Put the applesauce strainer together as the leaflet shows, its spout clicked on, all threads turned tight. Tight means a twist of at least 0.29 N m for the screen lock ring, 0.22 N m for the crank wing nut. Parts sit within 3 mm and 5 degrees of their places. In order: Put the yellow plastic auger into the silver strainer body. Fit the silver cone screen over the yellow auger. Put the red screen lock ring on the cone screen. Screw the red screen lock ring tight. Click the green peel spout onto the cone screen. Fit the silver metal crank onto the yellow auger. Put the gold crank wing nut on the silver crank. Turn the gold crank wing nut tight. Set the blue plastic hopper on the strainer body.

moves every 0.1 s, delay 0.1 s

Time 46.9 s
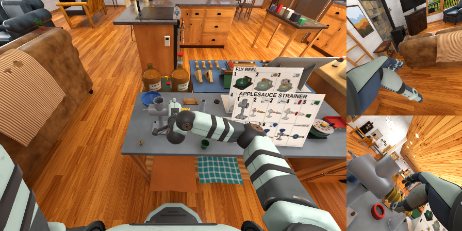C550 R498614361500577564499436577058t512504604i519575605m505575605r492534555e564590308 L388522322472587541583500556080t513510603i518411604m503411605r489410602e461501262 E500550

R502492499500500501500t500496500i500503500m500503500
R506484501499501503500m500504500e510504497
R517476507497504509500e520509493
R528470513496506514500e524512491
R540473518495508520500
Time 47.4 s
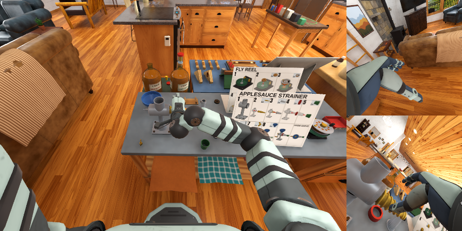C550 R501608363497578562505438578065t512501604i519578606m505578605r492534555e568593307 L388522322472587541583500556080t513510603i518411604m503411605r489410602e461501262 E500550

R548481522494510525500
R552492525494511527500
R554502526494512527500
R554512525493512527500
R552523524493511527500e538493478
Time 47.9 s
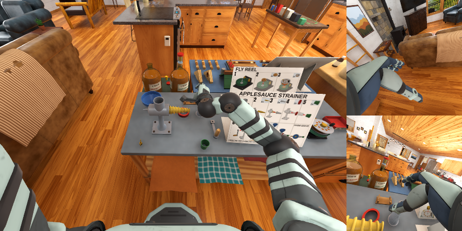C550 R528602377470578556547461579065t512500604i519578606m505579605r492534555e586593300 L388521322472587541583500556080t513510603i518411604m503411605r489410602e461501262 E500550

R547532522494510525500e531496479
R541538519496509521500e520506481
R532544514496507516500e511514484
R524547510497505512500e504516488
R516548506498504509500e500517491
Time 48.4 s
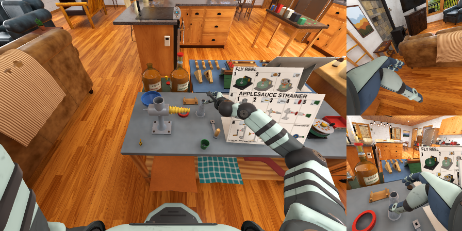C550 R549621388450568554569493572065t512500604i519578606m505579605r492534555e600594289 L388521322472587541583500556080t513510603i518411604m503411605r489410602e461501262 E500550

R511547504499503506500e496517494
R505536502
R502524500500501501500
R500510499
R499502498
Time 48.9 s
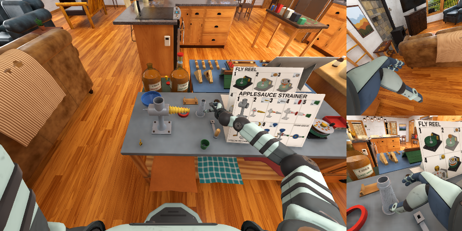C550 R553641390446564555571500570065t512500604i519578606m505579605r492534555e599601286 L388521322472587541583500556080t513510603i518411604m503411605r489410602e461501262 E500550

hold
hold
R496501502t501502500i500499500m500498500
R492504505501500499500t501505500i500496500m500495500
R488509508m500495500
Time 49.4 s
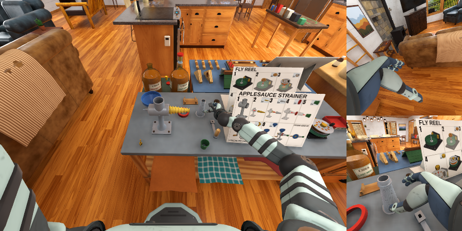C550 R552641391446564555572500570063t512501604i519577605m505578605r492534555e598602286 L388521322472587541583500556080t513510603i518411604m503411605r489410602e461501262 E500550

R485512511t500501500i501500500m500499500
R486513512t500509500i500497500m500496500r500500499
R488512510t500501500i500499500m500499500r499500500
R491509507t500503500m500498500
R494505504t500497500i500499500m501500500r500500501
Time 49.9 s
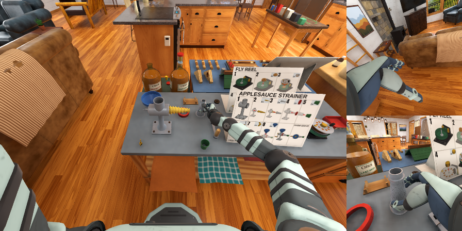C550 R546648397447564555571499570052t513508605i520573606m505573605r491534555e590604291 L388521322472587541583500556080t513510603i518411604m503411605r489410602e461501262 E500550

hold
hold
hold
Rt500504500i500497500m500497500
Rt500505500i500496500m500495500
Rt500505500i500496500
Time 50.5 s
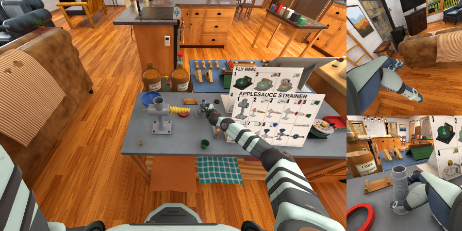C550 R545649398447564555572499570051t513508605i520571606m506571605r492534556e588605293 L388521322472587541583500556080t513510603i518411604m503411605r489410602e461501262 E500550

Rt500504500i500495500m500495500
Rt500504500i500495500m500495500
Rt500504500i500495500m499500500
Rt500504500i500495500m500502500
Rt500499500i500495500
Rt500505499i500497499m500496499r500500499
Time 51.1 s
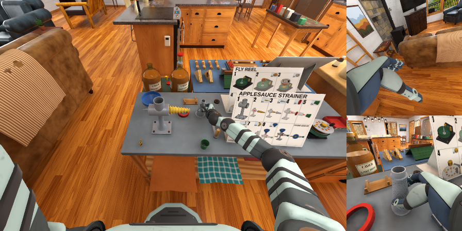C550 R545649398447564555572499570039t513513605i520564606m505567605r492534556e588605293 L388521322472587541583500556080t513510603i518411604m503411605r489410602e461501262 E500550

Rt501516497i499493498m500491498r500500498
Rt502527493i499489497m499487497r500500497
Rt502528492i499486497m499487497
Rt502529491i499485496m500486496r500500498
Rr500500498
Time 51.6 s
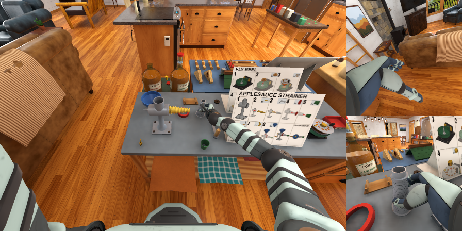C550 R545649398447564555572499570035t513516604i520562605m505565605r492534553e588605293 L388521322472587541583500556080t513510603i518411604m503411605r489410602e461501262 E500550

Rr500500498
Rr500500498
Rt503530490i498484496m499485496r500500498
Rr500500498
Rr500501498
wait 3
R500497499r500501499
R500492499
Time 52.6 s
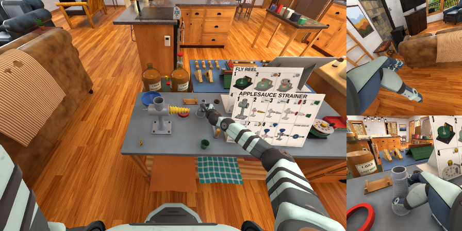C550 R545649398447564555572499570035t513516604i520562605m505564605r492535548e588605293 L388521322472587541583500556080t513510603i518411604m503411605r489410602e461501262 E500550

R500485499
R499479499e503496500
R499481499
hold
R500496499
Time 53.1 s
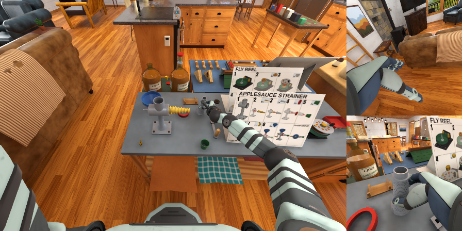C550 R545642398447564555572499570035t513516604i520562605m505564605r492536547e589603292 L388521322472587541583500556080t513510603i518411604m503411605r489410602e461501261 E500550

hold
hold
R502498492501500503500
R505497484502500508500
R507495475502501517500
